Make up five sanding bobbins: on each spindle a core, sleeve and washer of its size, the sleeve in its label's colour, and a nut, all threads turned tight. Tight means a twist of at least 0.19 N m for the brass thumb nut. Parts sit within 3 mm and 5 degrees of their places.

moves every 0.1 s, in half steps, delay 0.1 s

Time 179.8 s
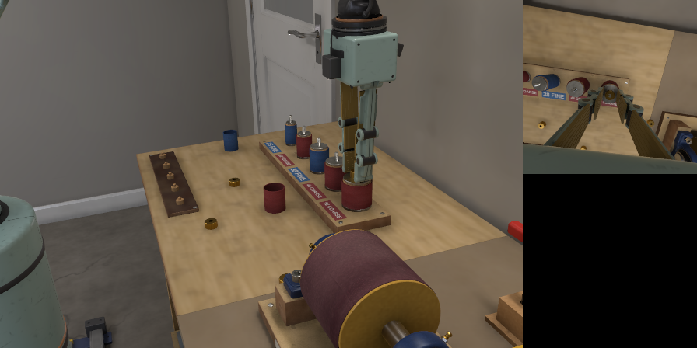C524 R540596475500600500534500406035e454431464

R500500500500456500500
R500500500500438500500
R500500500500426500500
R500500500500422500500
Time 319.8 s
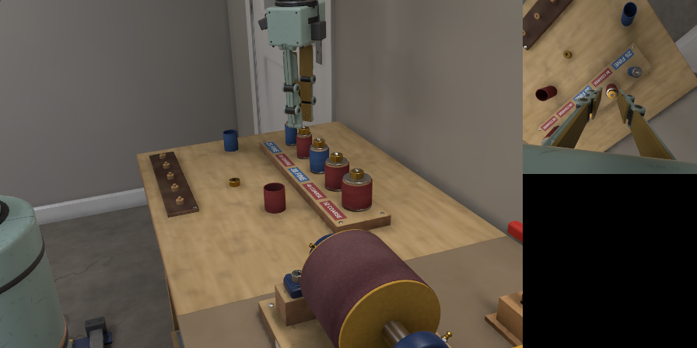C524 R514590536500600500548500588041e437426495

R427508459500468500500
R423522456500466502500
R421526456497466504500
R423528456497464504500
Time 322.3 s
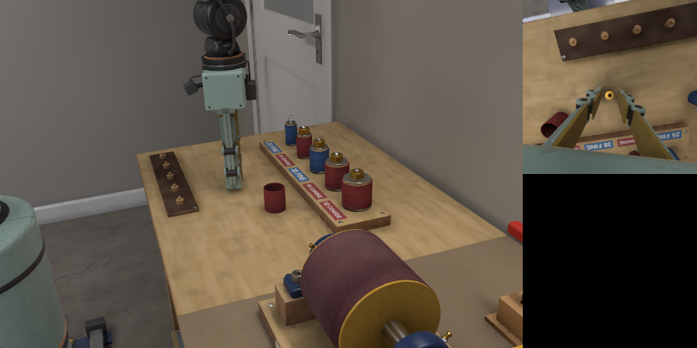C524 R478616516500600500499500600041e435424493

hold
hold
R500500500500500500475
hold
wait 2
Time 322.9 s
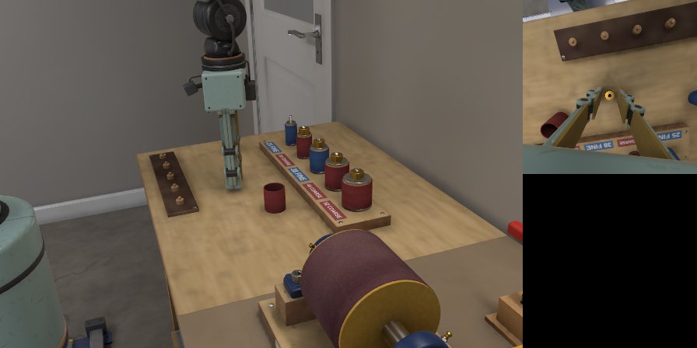C524 R478616516500600500499500600028e435424493

hold
hold
R500490500
R500472500500500500490
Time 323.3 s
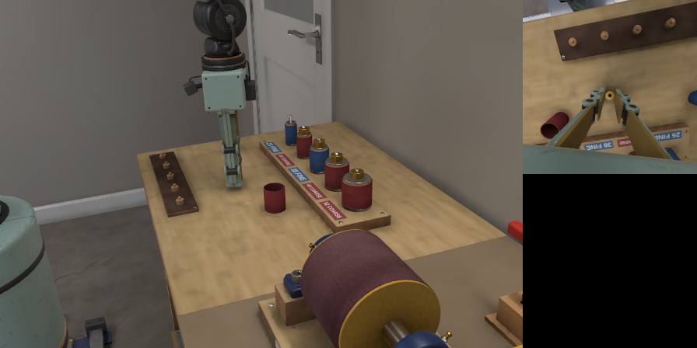C524 R478615516500600500499500600024e434424493

R505450505500498500500
R513436517500496500500
R526438536500488502500
R541452553500476502500
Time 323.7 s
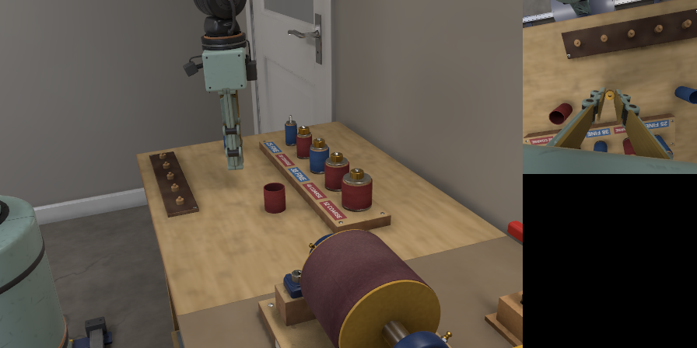C524 R481603520500600500495500600023e426418490

R552468565500468502500
R553474570500466500500
R553478570502466498500
R552476569502466498500
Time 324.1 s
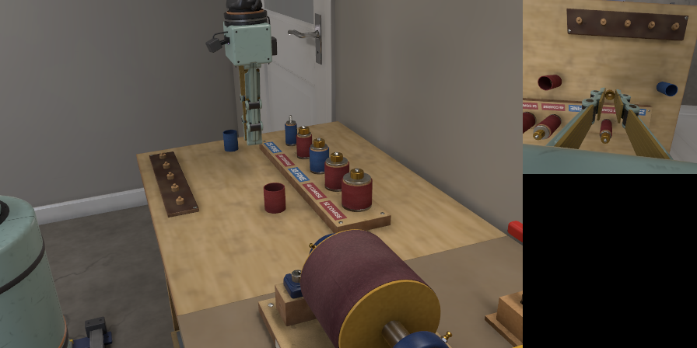C524 R492596534499600499470501595023e428421496

R553476570502466498500
R553476570502466498500
R550480565504468499500
R545480560505472497500
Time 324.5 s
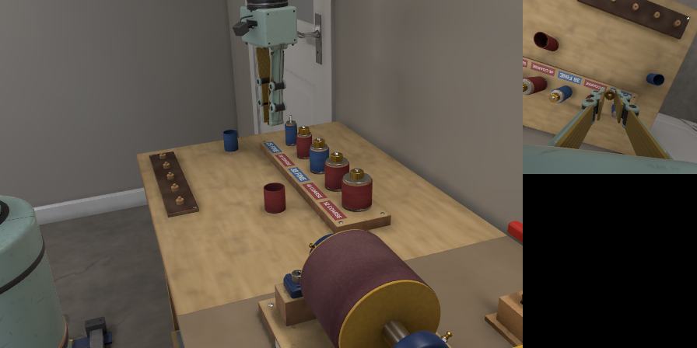C524 R503590549499600499447501585023e432426503

R541488551503478496500
R532498543502488498500
R524506531502494498500
R515508519
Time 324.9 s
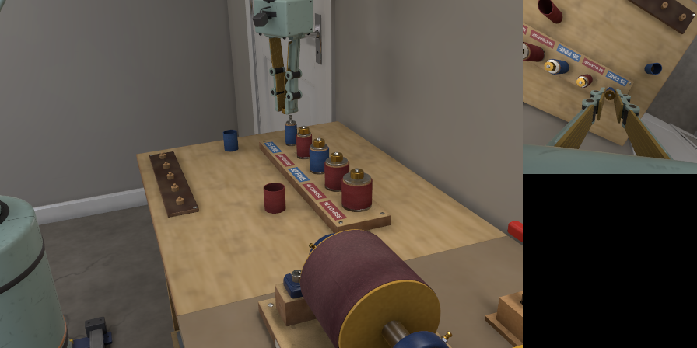C524 R511590559499600499437500578023e436430508

R506504509
hold
hold
hold
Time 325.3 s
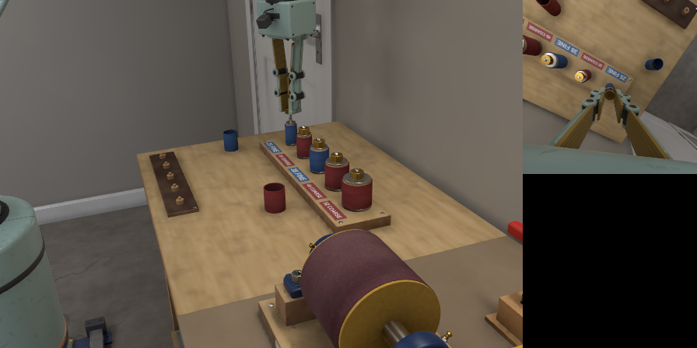C524 R511590560500600500437500578023e436431508

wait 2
R502502500
R502506500
R500510500
R500510500
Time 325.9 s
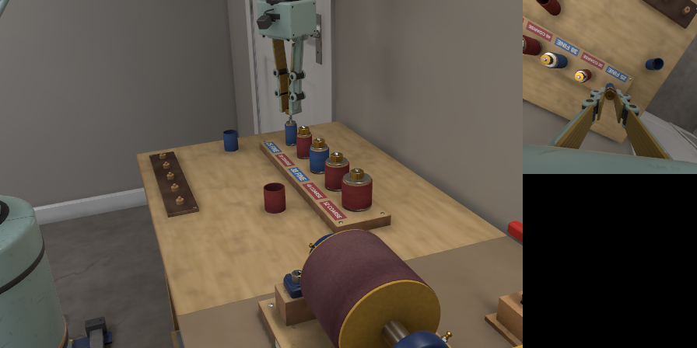C524 R512591560500600500437500578023e437431509

R500510500
R500510500
R500510500
R500508500
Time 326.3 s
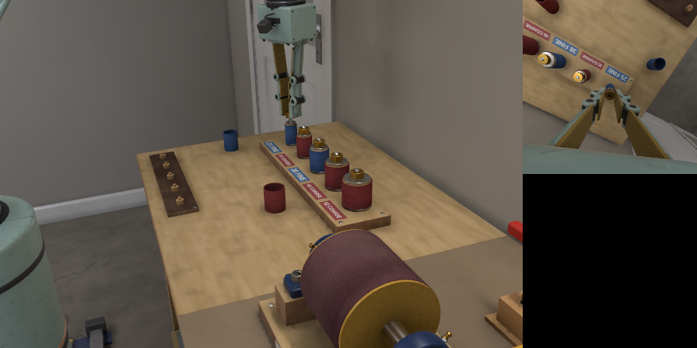C524 R512593560500600500437500578023e438432509

R500510500
R500510500
R500508500
R500500500
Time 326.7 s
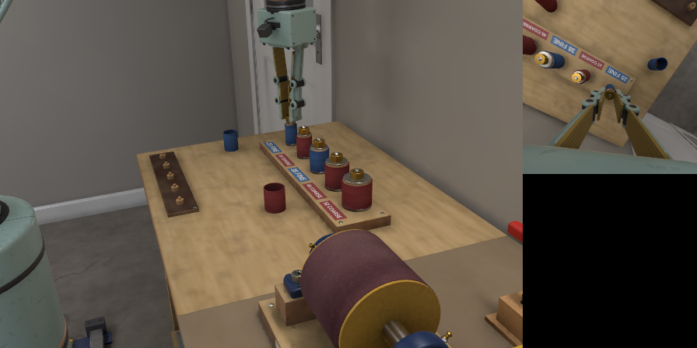C524 R512595560500600500437500578023e439433510

hold
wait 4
R500502500
R500502500500504500500
R500502500500520500500
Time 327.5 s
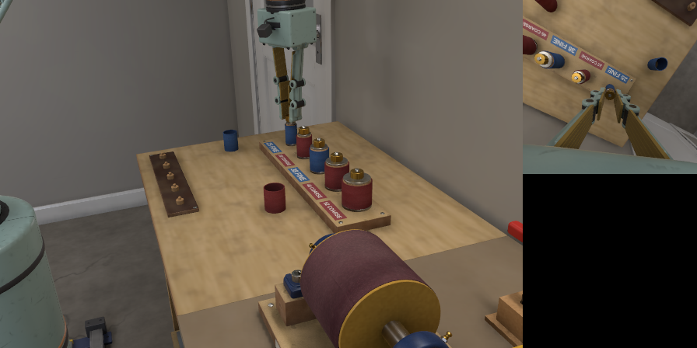C524 R512595560500600500438500579023e439433510

R500504500500538500500
R500504500500558500500
R500504500500574500500
R500504500500582500500
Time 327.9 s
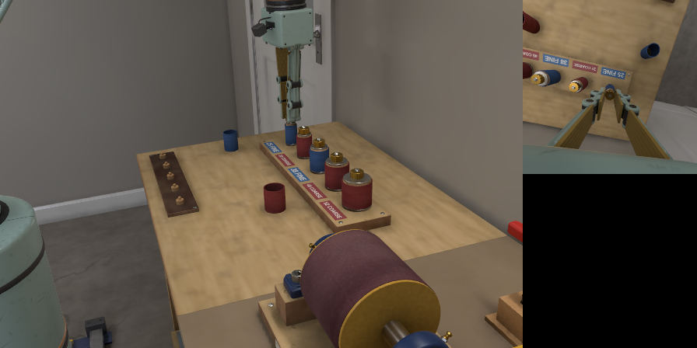C524 R512595560500600500475500597023e439433510

R500504500500584500500
R500504500500582500500
R500504500500582500500
R500504500500582500500
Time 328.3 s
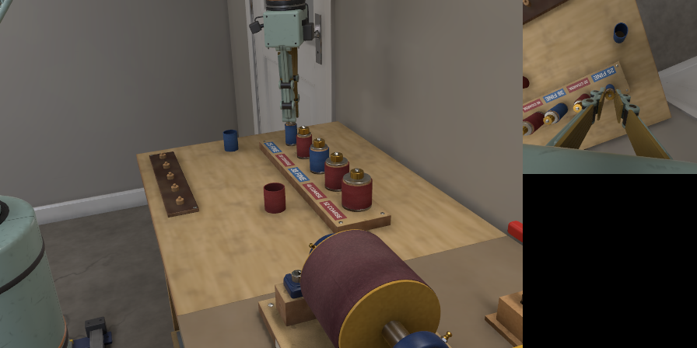C524 R512595560500600500537500593023e439433510

R500504500500582500500
R500502500500582500500
R500502500500584500500
R500502500500582500500
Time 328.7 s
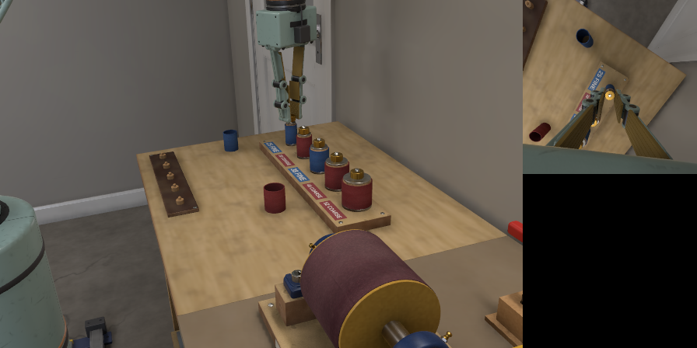C524 R511595560500600500585500553023e439433510

R500502502500578500500
R500502502500578500500
R500502500500578500500
R502500500502578500500
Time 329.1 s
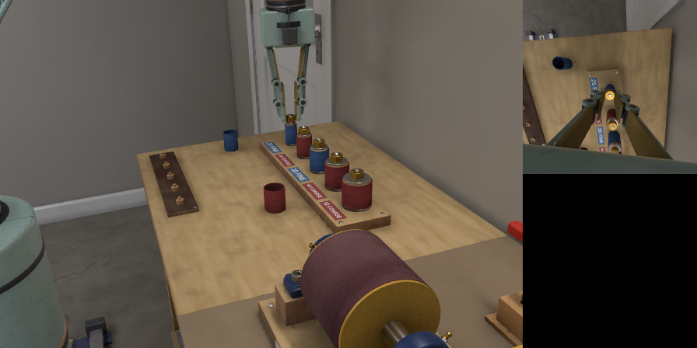C524 R511595560500600500600500495023e439433510

R502500500500576500500
R502500502500566500500
R502500502500554498500
R502500500500544498500
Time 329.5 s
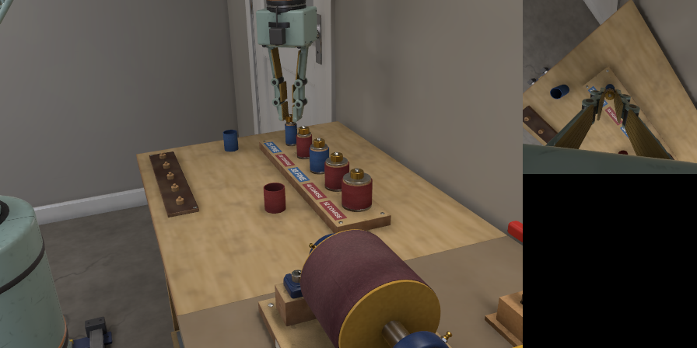C524 R511595560500600500585500447023e439433510

R502500500500538500500
R502500500500524500500
hold
hold
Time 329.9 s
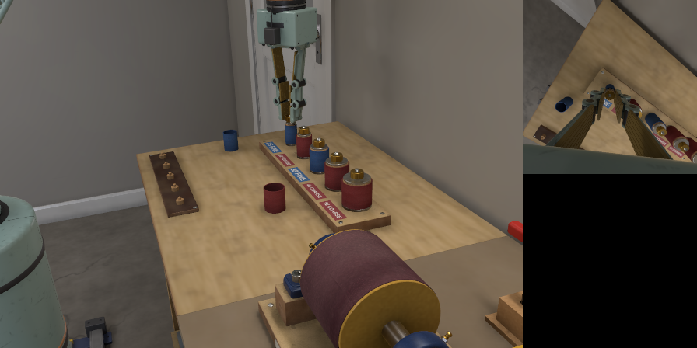C524 R511595560500600500573500432023e439433509

R502500500500500500511
hold
hold
hold
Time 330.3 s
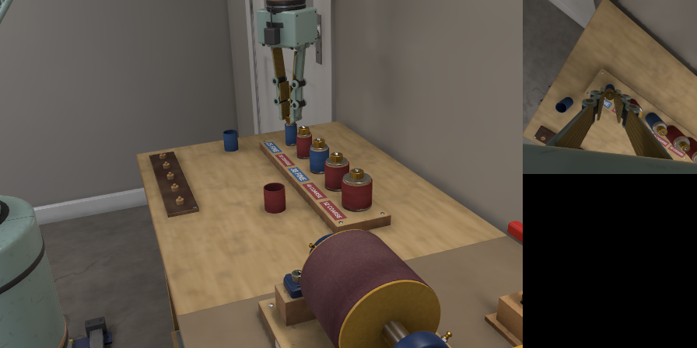C524 R512595560500600500573500431033e439433509

hold
R500500502500486500500
R500500502500468500500
R500500500500448500500
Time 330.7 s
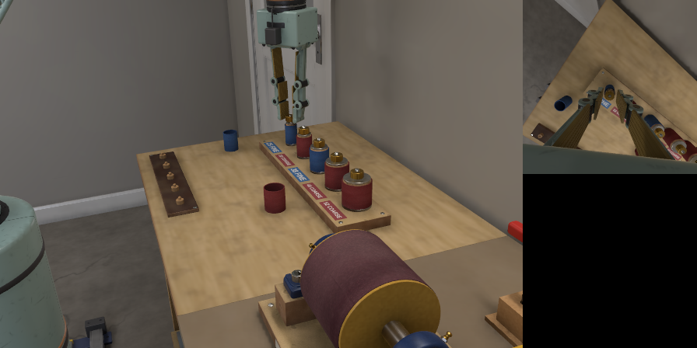C524 R512595560500600500580500440035e439433510

R500500498500430500500
R500500500500424500500
R500500500500424500500
R500500500500422500500
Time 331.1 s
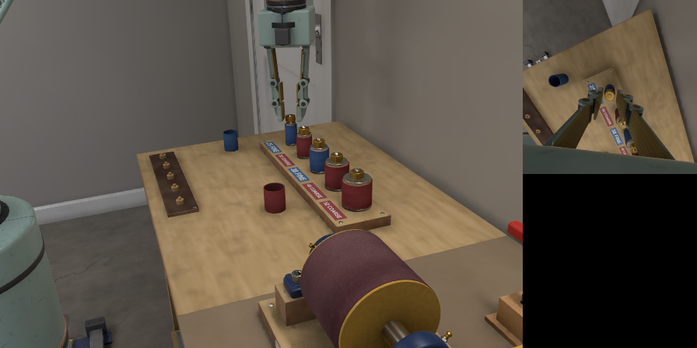C524 R512595560500600500600500492035e439433510

R500500500500422500500
R500500500500422500500
R500500500500422500500
R500500500500422500500
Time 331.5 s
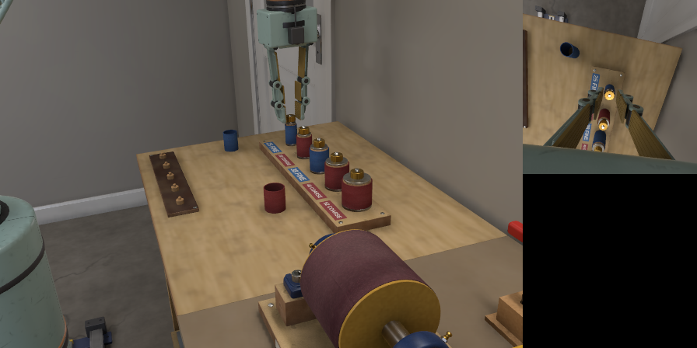C524 R512595560500600500586500550035e439433510

R498500500500422500500
R500500500500420500500
R500500500500418500500
R500500500500418500500
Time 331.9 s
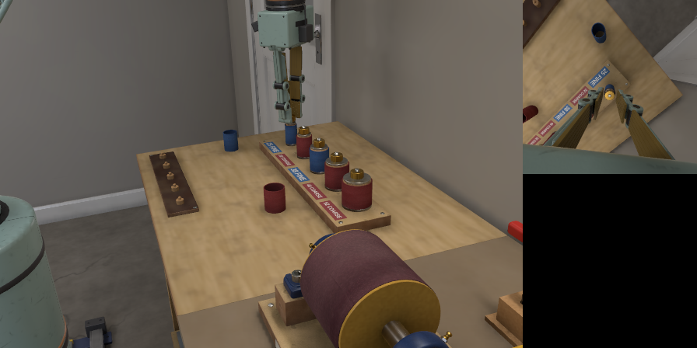C524 R512595560500600500541500591035e439433510

R500500500500418500500
R500500500500418500500
R500500500500420500500
R500500500500420500500
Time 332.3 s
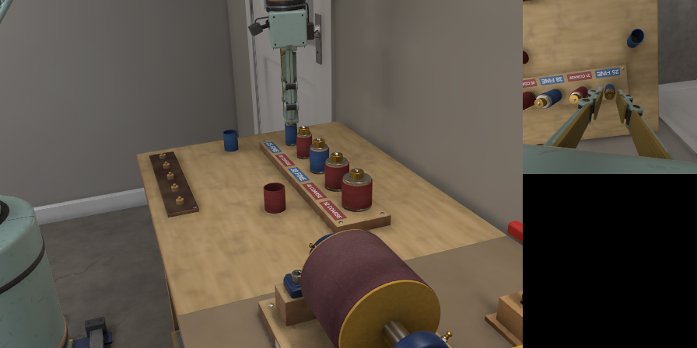C524 R512595560500600500480500598035e439433510

R500500500500418500500
R500500500500418500500
R500500500498420500500
R500500500498420500500
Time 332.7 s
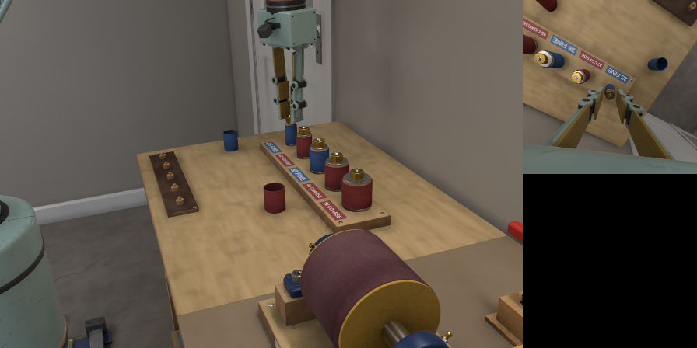C524 R512595560500600500426500567035e439433510

R500500500500418500500
R500500498500418500500
R500500500500422500500
R500500502500422500500
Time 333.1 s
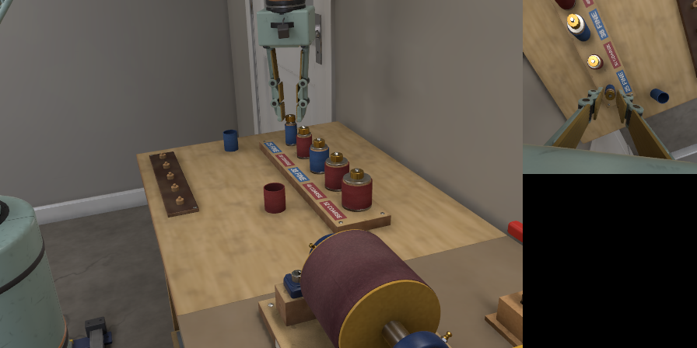C524 R512595560500600500401500511035e439433510

R500500500500422500500
R500500500500422500500
R500500500500422500500
R500500500500424500500
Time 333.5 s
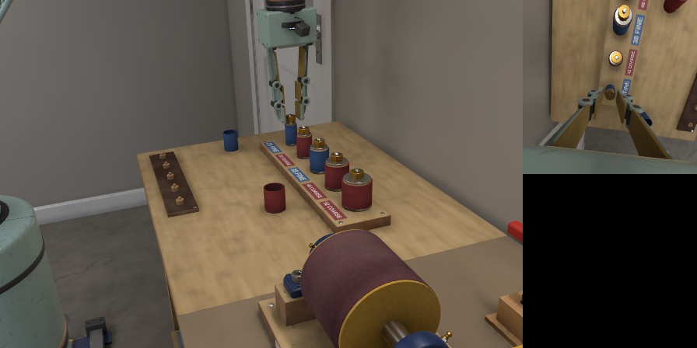C524 R512595560500600500412500453035e439433510

R500500500500424500500
R500500500500422500500
R500500500500422500500
R500500500500424500500
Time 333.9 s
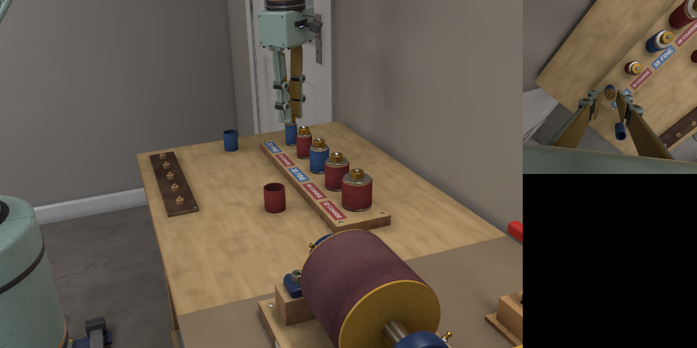C524 R512595560500600500454500411035e439433510

R500500500500424500500
R500500500500422500500
R500500500500430500500
R498500500500442500500
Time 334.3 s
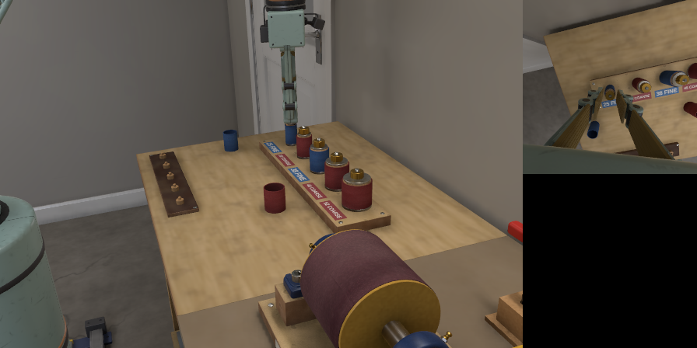C524 R512595560500600500510500400035e439433510

R498500500500454500500
R500500500500462500500
R502500500500476500500
R500500500500490500500
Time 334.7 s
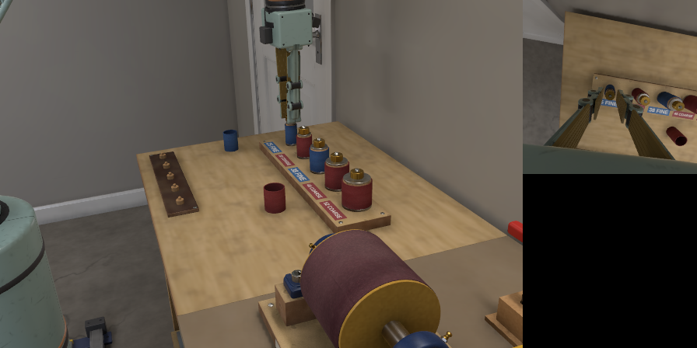C524 R512595560500600500538500407035e439433510

hold
hold
R500500500500502500481
hold
hold
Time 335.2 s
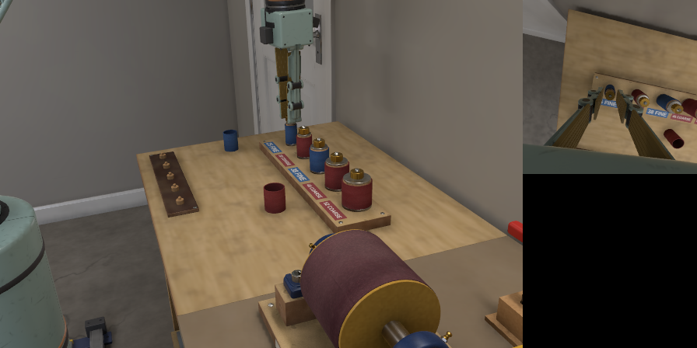C524 R511595560500600500538500408033e439432510

hold
hold
R500500500500512500500
R500500500500532500500
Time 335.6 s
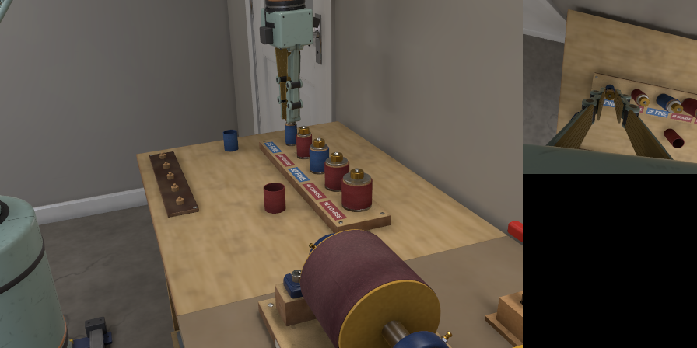C524 R511595560500600500537500407024e439432510

R500500500500552500500
R500500500500568500500
R500500500500576500500
R500500500500578500500
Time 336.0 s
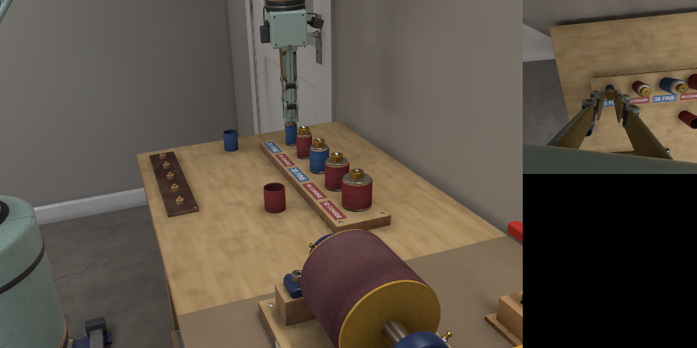C524 R511595560500600500494500400024e439432510

R500500500500578500500
R500500500500578500500
R500500500500578500500
R500500500500576500500
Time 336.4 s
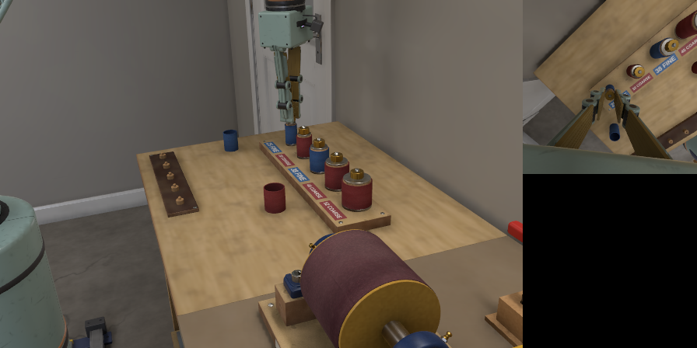C524 R511595560500600500439500421024e439433510

R500500500500576500500
R500500500500578500500
R500500500500578500500
R500500500500578500500
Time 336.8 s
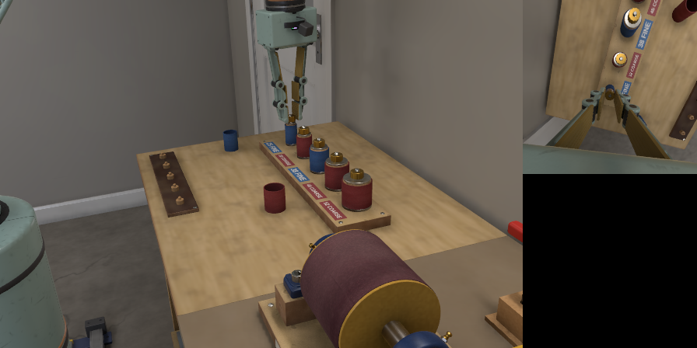C524 R511595560500600500405500469024e439433510

R500500500500578500500
R500500500500580500500
R500500500500582500500
R500500500500580500500
